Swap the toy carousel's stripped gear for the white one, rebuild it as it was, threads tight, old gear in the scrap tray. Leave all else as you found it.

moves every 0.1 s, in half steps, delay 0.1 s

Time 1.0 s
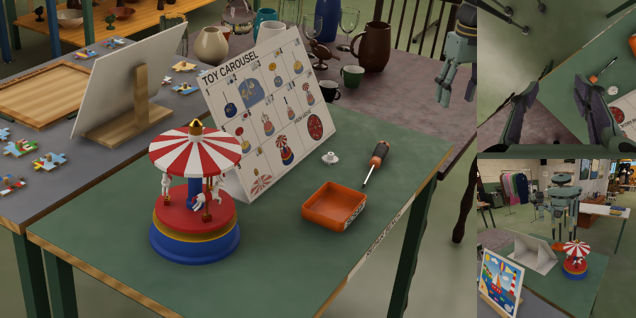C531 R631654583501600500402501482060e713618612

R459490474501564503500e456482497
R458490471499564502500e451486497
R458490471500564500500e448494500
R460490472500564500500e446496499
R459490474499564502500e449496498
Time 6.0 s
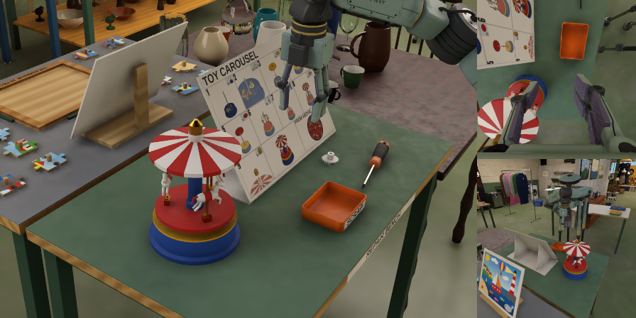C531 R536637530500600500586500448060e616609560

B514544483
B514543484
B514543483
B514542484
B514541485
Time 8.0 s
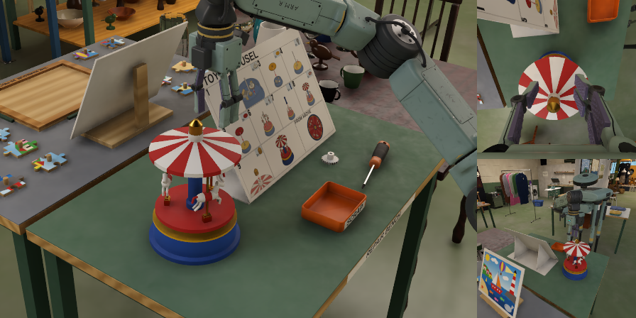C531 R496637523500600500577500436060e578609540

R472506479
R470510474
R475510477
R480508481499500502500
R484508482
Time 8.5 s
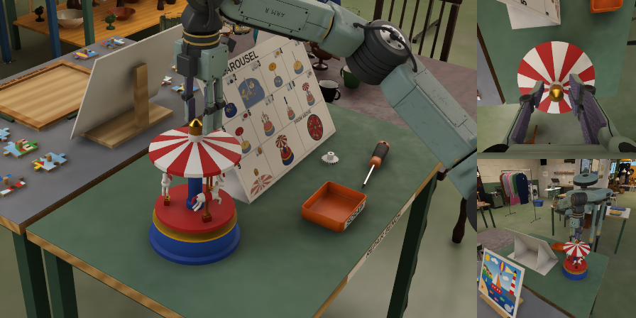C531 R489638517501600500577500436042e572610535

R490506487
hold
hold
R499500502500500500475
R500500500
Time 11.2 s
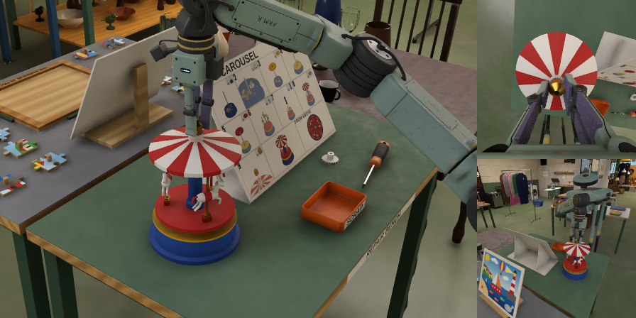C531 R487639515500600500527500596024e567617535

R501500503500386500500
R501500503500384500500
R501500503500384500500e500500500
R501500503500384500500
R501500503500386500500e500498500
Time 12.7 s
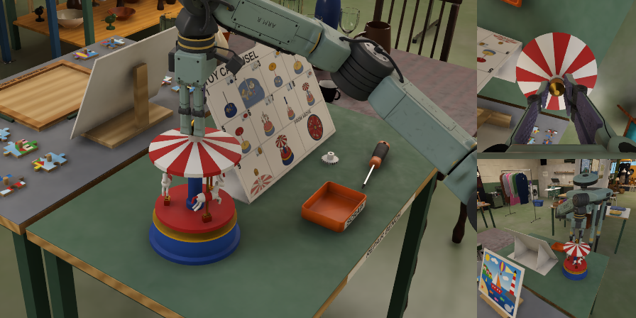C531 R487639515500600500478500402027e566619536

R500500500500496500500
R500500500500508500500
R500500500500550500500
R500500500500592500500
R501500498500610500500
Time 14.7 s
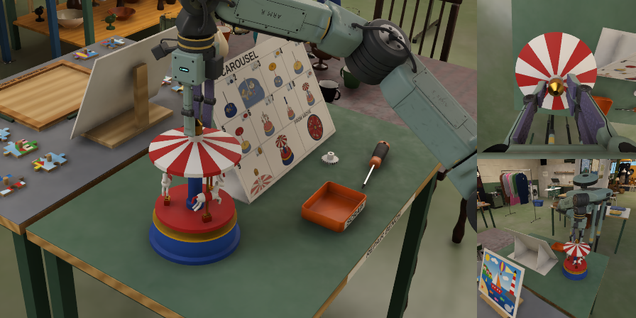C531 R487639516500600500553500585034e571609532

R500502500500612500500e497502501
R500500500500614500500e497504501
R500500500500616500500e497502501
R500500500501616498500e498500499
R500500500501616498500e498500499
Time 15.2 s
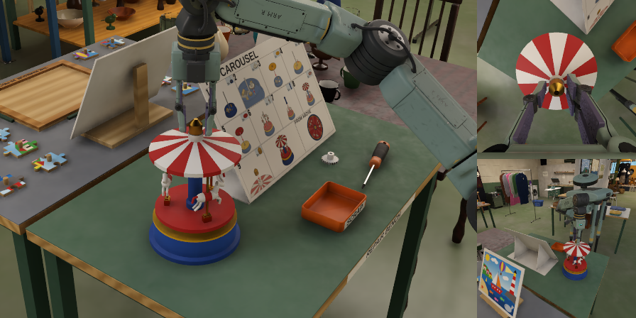C531 R487639515500600500600500493034e571609533

R500500500500608500486e500500500
R500500500500566500500
hold
hold
hold
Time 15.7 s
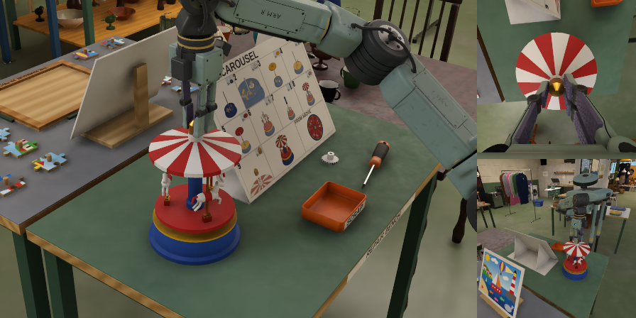C531 R487639515500600500577499436025e570609532

R500500500500500500493
hold
hold
R500500500500452500500
R500500500500402500500
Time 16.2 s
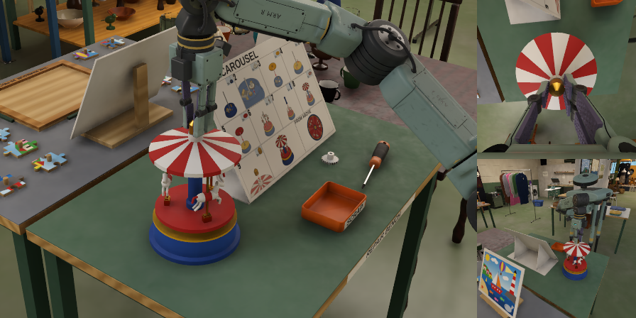C531 R487639515500600500580499440024e570609532

R500500500500388500500
R500500500500386500500
R500500500500386500500
R500500500500384500500
R502500501500384500500
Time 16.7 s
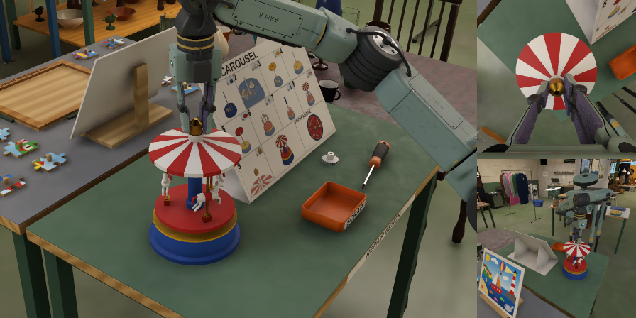C531 R487639515500600500591499541024e568613534

R502500501498386499500
R501500503498386499500
R501500503500386500500
R501500503500386500500
R501500503500384500500
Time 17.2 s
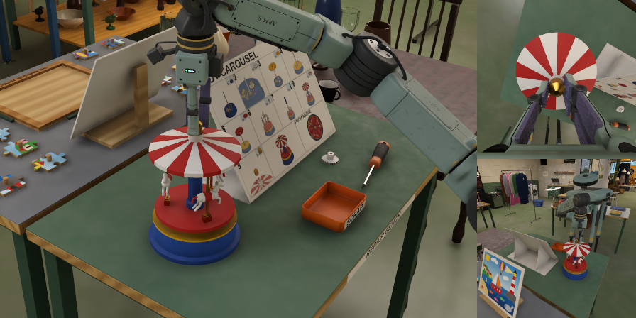C531 R487639515500600501494499600024e566617535

R501500503498386499500
R501500503498384499500
R501500503500388500500
R501500503500386500500e501500503
R501500503500386500500
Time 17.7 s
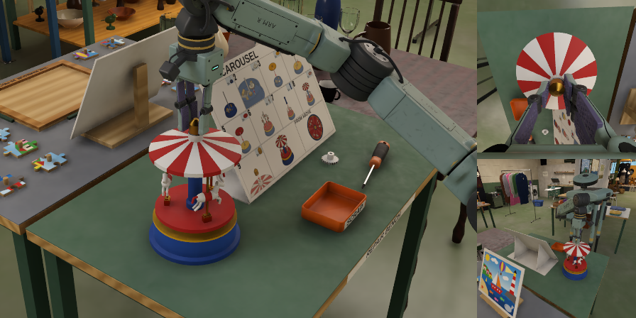C531 R487639515500600500414500551024e565619535

R499500502500386500500e502498501
R498500504500384500500
R498500504500386500500e501498498
R499500502500388500500
R499500502500386500500e500498500
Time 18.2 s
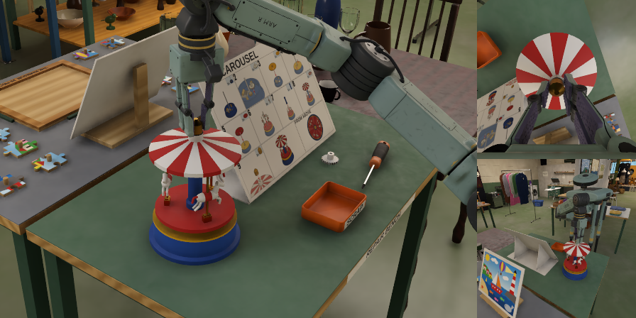C531 R488639515499600500421500439024e566619536

R499500502500384500500
R499500502500394500510e501496498
R499500502500432500500
R500500500500476500500
hold
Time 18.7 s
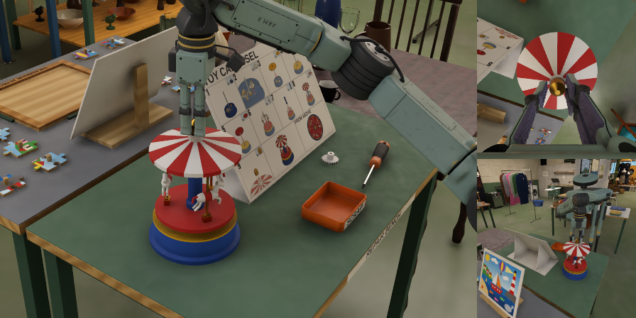C531 R487639516500600500483500402034e566618535

R500500500500508500500
R500500500500550500500
R500500500500592500500
R500500500500610500500
R500500500500614500500
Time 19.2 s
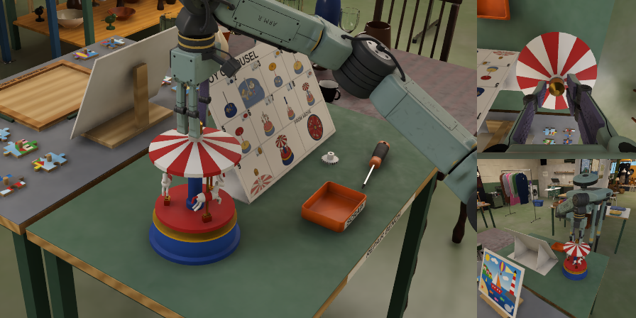C531 R487639515500600500441500419035e566617535

R500500500500616500500
R500500500500614500500
R500498500500614500500
R500500500500614500500
R500500500500616500500
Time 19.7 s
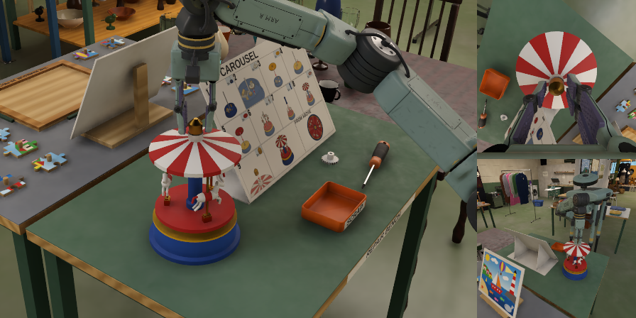C531 R487639516500600500401500516035e568614535

R500500500500614500500
R500500500500614500500
R500500500500616500500
R500500500500618500500
R500500500500616500500
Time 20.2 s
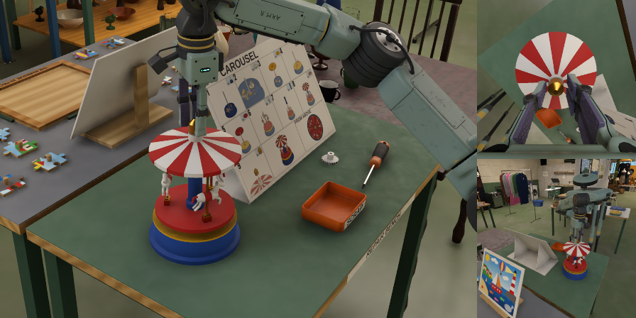C531 R487639515500600500468500595035e570610533

R500498500500614500500e503496499
R500498500500616500500e499502502
R500502500500612500500e499502502
R500502500502616501500e500500500
R500500500502616501500
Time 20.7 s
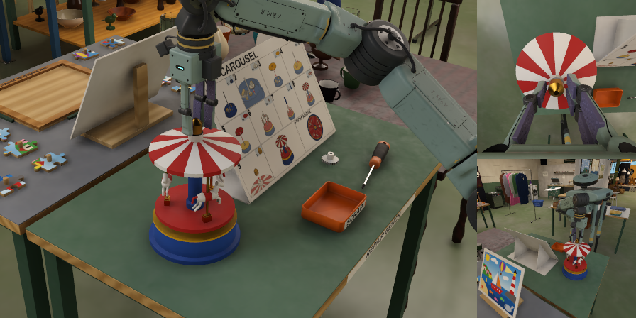C531 R487639515500600500569500572035e570609532

R500498500500616500500e500500500
R500500500500618500500
R500502500500616500500e497502501
R500500500500614500500e497504503
R500500500500604500485
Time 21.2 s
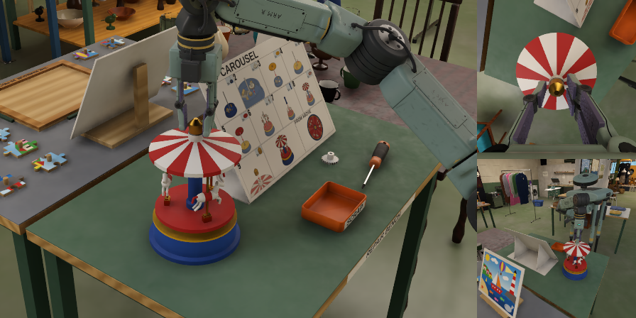C531 R487639515500600500596500471035e571609532

R500500500500564500500e500500500
R500498500500524500500
hold
hold
hold
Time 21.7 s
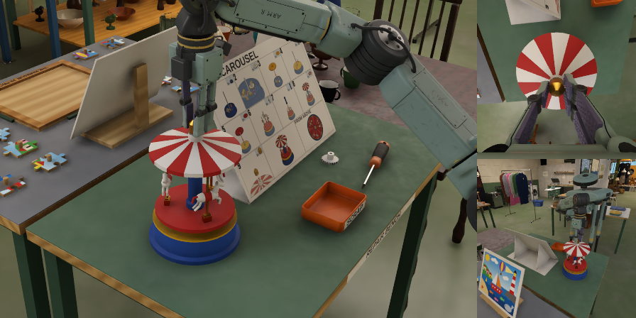C531 R487639515500600500576500435025e570609532

R500500500500498500493
R500500500500500500504
R500500500500500500500
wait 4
R500500500500452500500
R500500500500402500500
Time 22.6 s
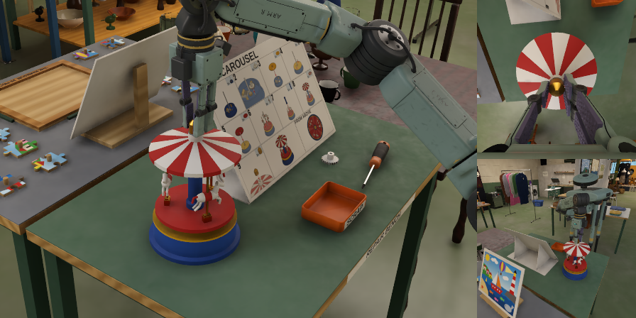C531 R487639515500600500577500436025e570609532

R500500500500384500500
R500500500500386500500
R500500500500384500500
R502500501500386500500
R501500503500386500500
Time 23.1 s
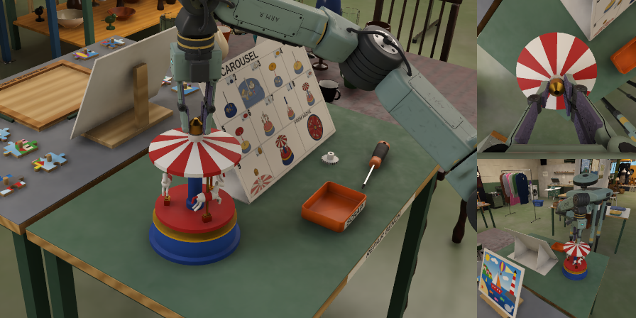C531 R487639515500600500595500532025e569613534

R501500503500384500500
R501500503500384500500
R499500502500386500500
R499500502500388500500
R501500503500384500500
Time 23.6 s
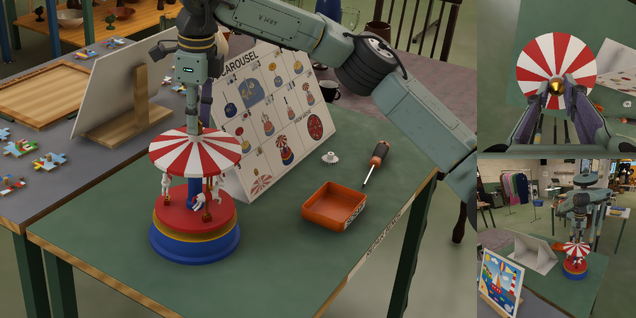C531 R487639515500600500517500599025e567616535

R501500503500382500500
R499500502501386498500
R499500502500384500500e498500499
R499500502500388500500
R499500502500386500500e500500500
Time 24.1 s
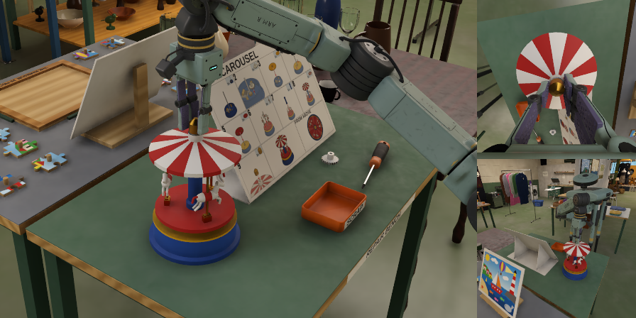C531 R487639515500600500420500560025e566618535

R499500502500386500500
R499500502500384500500e500498500
R499500502500384500500
R499500502500384500500e501498498
R499500502500384500500
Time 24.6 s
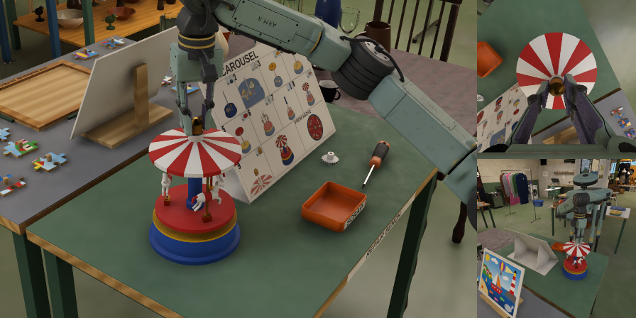C531 R488639515500600500410500457025e566618536

R499500502500386500500e501498498
R499500502500394500510
R499500502500434500509
R499500502500476500500
hold
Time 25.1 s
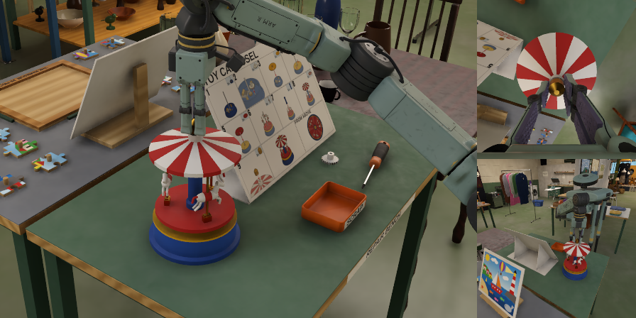C531 R487639515500600500481500402025e566619535

hold
hold
hold
hold
R501500498500508500500
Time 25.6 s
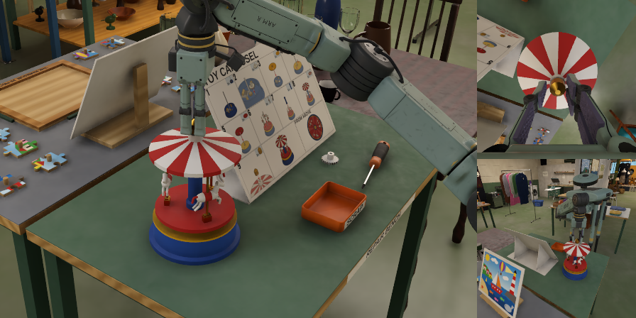C531 R487639516500600500483500401034e566619535

R501500498500550500500
R500500500500592500500
R500500500500610500500e510482498
R500500500500614500500
R500498500500614500500
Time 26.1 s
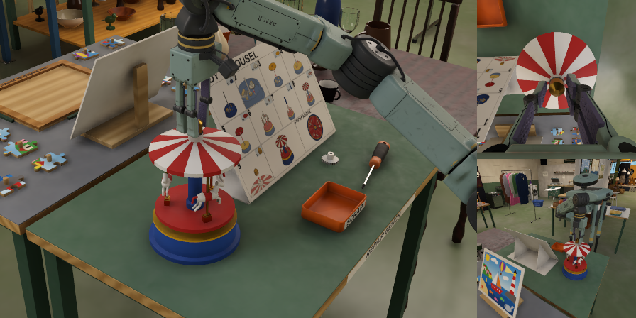C531 R487639515500600500425500434034e567616535

R500500500500616500500
R500500500500612500500
R500500500500616500500
R500500500500616500500
R500500500500612500500
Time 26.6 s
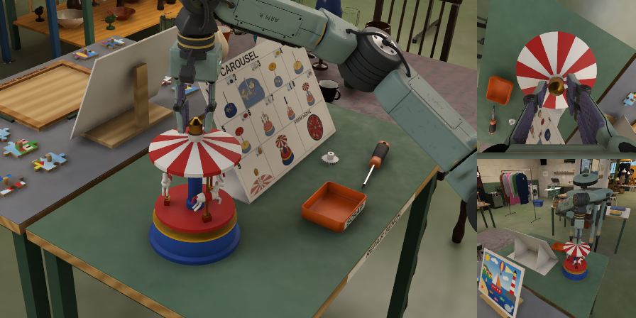C531 R487639516500600500404500527034e568613534

R500500500500614500500
R501498498500616500500
R500500500500616500500
R500500500502616501500e505492498
R500500500502614501500e502498501
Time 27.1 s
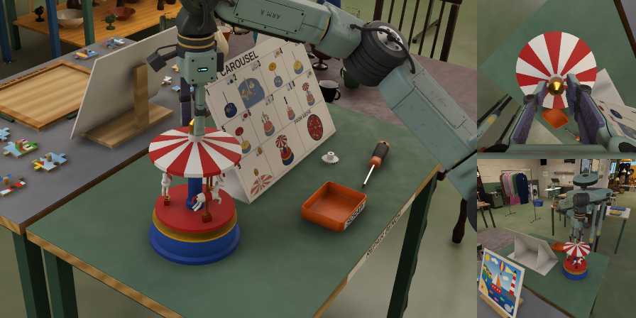C531 R487639515500600500480500598034e570609532

R500500500500614500500e499502502
R500500500500616500500
R500500500500614500500e500500500
R500500500500614500500e499504502
R499500502500614500500e499502502
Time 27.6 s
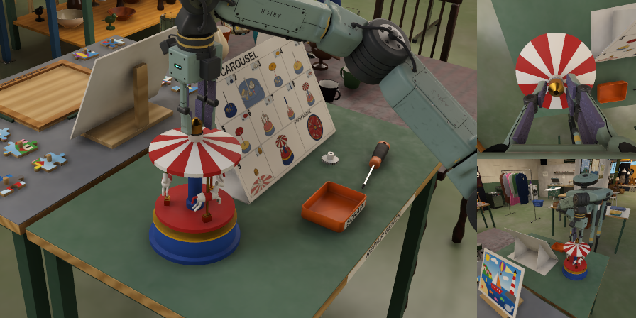C531 R488639515500600500577500563034e570609532

R500500500500616500500e500500500
R500500500500612500500e500500500
R500500500500614500500e500500500
R500500500500606500486e500500500
R500500500500568500500
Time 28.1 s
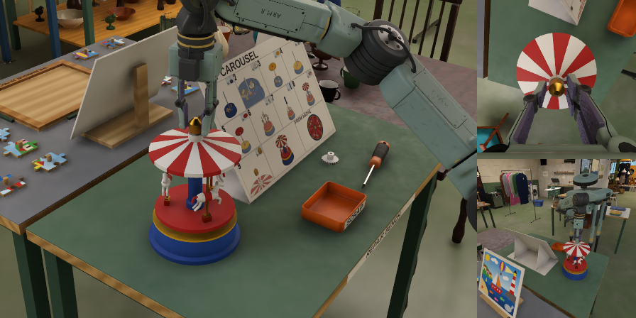C531 R487639516500600499592500462034e570609532

R500500500500522500500
hold
hold
hold
R500500500500500500493
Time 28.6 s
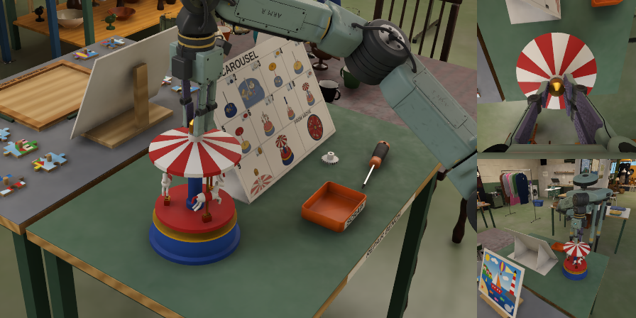C531 R487639515500600499577500436025e571609532

R500500500500500500504
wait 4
R500500500500452500500
R500500500500404500500
R500500500500384500500
R500500500500386500500
R500500500500384500500
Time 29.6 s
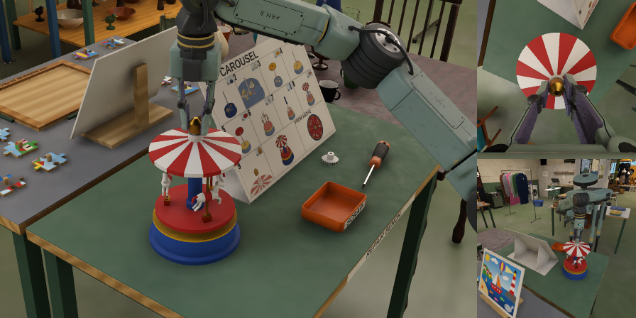C531 R487639515500600500600500499025e569611533

R500500500500386500500
R502500501500386500500
R502500501500384500500
R502500501500386500500
R501500503500386500500
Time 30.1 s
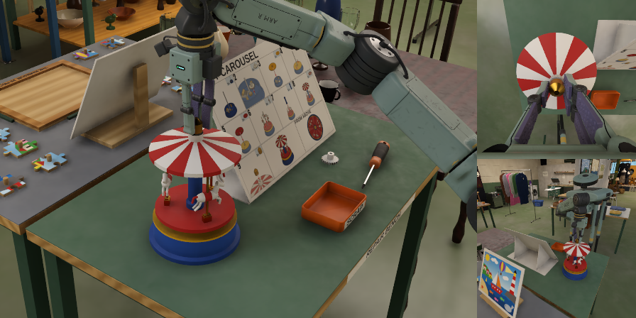C531 R487639515500600500548500588025e567615534

R501500503500384500500
R501500503500386500500
R501500503500386500500
R501500503500388500500
R501500503500386500500e499500502
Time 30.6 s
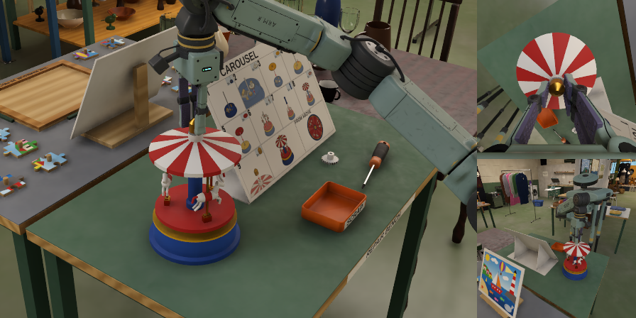C531 R487639515500600500443499582025e566618535

R501500503500386500500
R501500503500386500500e499498502
R498500504500384500500
R498500504500384500500e501498498
R499500502500384500500
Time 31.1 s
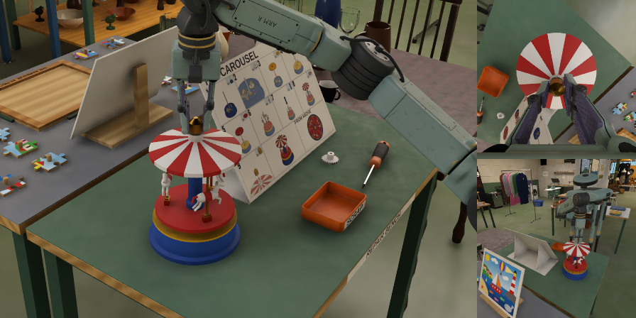C531 R488638515499600500401499488025e566618535

R499500502500384500500e500500500
R499500502500384500500
R499500502500386500500e501496498
R499500502500394500510
R499500502500434500509
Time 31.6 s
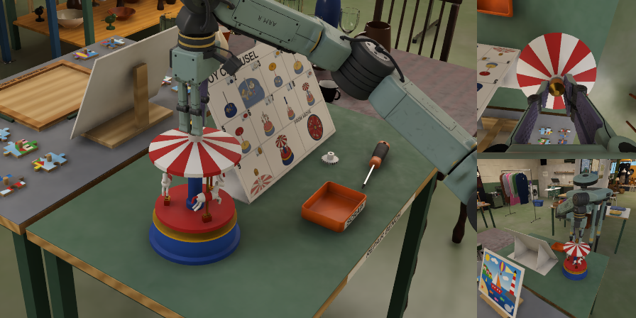C531 R488638515500600500464500407025e566618535

R499500502500476500500
hold
R501500498500508500500
R500500500500550500500
R500500500500592500500
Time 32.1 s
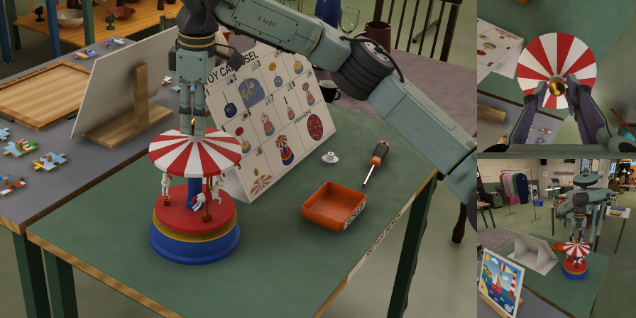C531 R487638516500600500468499405034e566618535

R500500500500612500500
R500500500500616500500
R500500500500616500500e509480495
R501500498500616500500
R501498498500616500500
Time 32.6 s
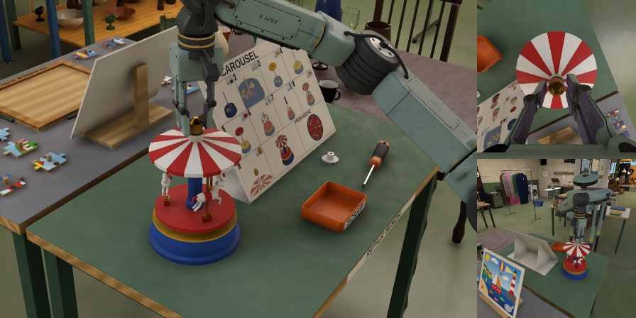C531 R487638516500600500404500472034e568615535

R500500500500616500500
R499500502500616500500
R500500500500614500500
R500500500500616500500
R500500500500614500500
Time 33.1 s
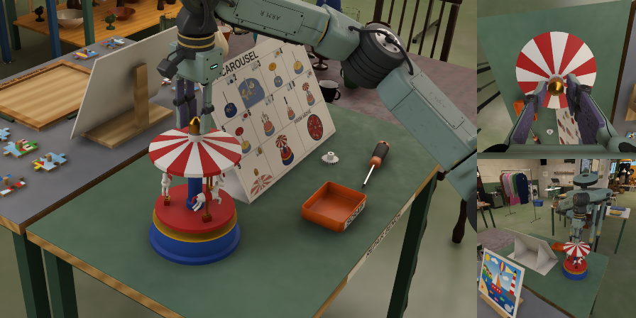C531 R487638516500600500431500572034e569611533

R500500500500616500500
R500498500500616500500e503494499
R501500498500616500500e499500502
R500502500500616500500e499502502
R500500500502616501500e500502500
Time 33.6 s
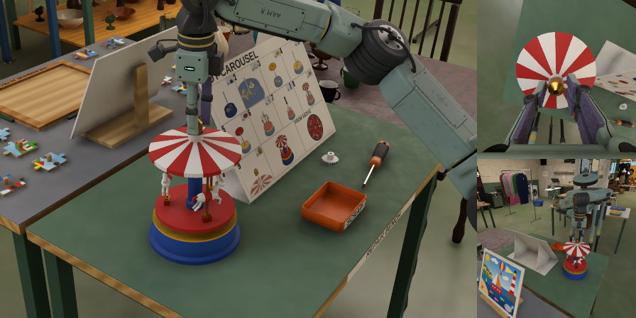C531 R488638515500600500532500595034e570609532

R500498500502616501500
R500500500500618500500e500500500
R500500500500614500500e497504503
R500502500500614500500
R500500500500614500500e500500500
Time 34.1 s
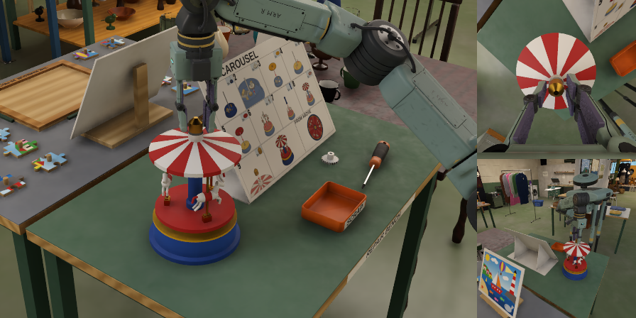C531 R487638515500600500599500514034e570609532

R500498500500614500500e497504501
R500500500500606500486
R500500500500568500500e500500500
R500500500500524500500
hold
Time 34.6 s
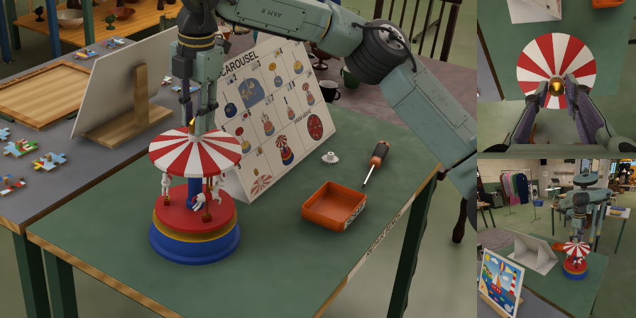C531 R488638515500600500577500436026e571609532

hold
hold
R500502500500500500493
R500502500500500500504
hold
